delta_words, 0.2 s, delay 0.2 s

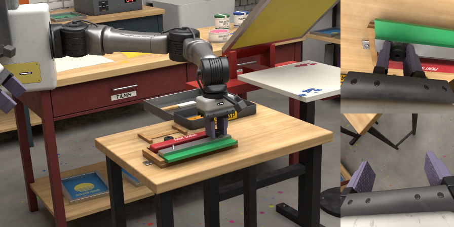R -436 410 1431, 63 77 6, -2 9 -100, 94. L 98 554 1492, 0 100 0, -89 0 -45, 27. Camera 608, -2 32 95, 100 6 0

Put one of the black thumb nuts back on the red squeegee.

R near 1 tipaway 0 L right 1 near 2 cw 52 close 11
